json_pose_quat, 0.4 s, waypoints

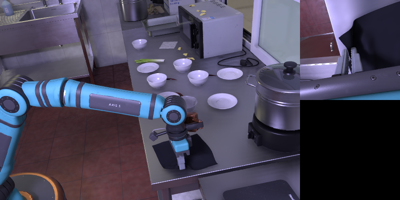R 838 409 30, 10 -9 -99, -73 67 -14, 8. Camera 1291 -221 800, -56 64 -52, 79 60 -13
{"arm": {"position": [0.838, 0.409, 0.030], "rotation": [0.028, -0.404, 0.912, -0.063], "gripper": 0.008}}

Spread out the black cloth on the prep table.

{"arm": {"position": [0.832, 0.414, 0.046], "rotation": [0.082, -0.397, 0.895, -0.186], "gripper": 0.007}}
